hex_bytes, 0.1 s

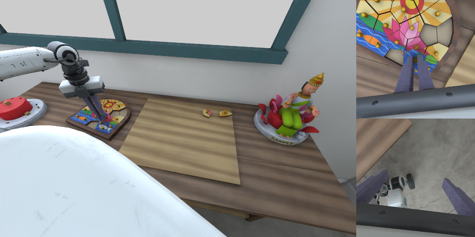R 443 312 -88, 0 100 0, 49 0 -87, 128. L -351 418 419, 0 100 0, 96 0 29, 10. Base. Head 36 47. Camera 496, 0 73 68, 100 0 0

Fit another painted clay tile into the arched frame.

80080080080080080000080E7578247FC7FB70DF34800800800800800
